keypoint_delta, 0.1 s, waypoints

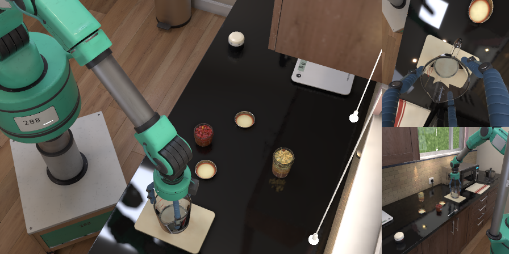R -96 1325 633, -5 100 0, 73 4 68, 108. Camera 1430, -3 82 57, 100 3 0

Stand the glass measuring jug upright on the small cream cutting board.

R501502501484499486513501513
